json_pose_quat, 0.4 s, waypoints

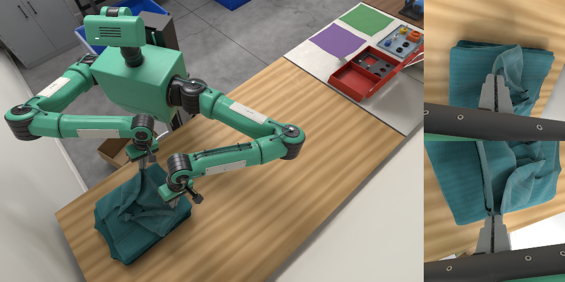R 374 141 1020, 30 -17 -94, 82 -46 35, 2. L 471 326 1023, 30 -17 -94, 81 -47 35, 2. Base. Camera 650 608 1900, -46 -24 -86, -36 93 -7
{"right": {"position": [0.374, 0.141, 1.020], "rotation": [0.153, 0.849, 0.499, 0.087], "gripper": 0.002}, "left": {"position": [0.471, 0.326, 1.023], "rotation": [0.150, 0.852, 0.492, 0.091], "gripper": 0.002}, "base": [0.000, 0.000, 0.000]}

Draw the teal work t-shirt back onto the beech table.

{"right": {"position": [0.375, 0.139, 1.020], "rotation": [0.147, 0.850, 0.499, 0.086], "gripper": 0.001}, "left": {"position": [0.472, 0.324, 1.023], "rotation": [0.145, 0.853, 0.494, 0.089], "gripper": 0.001}}
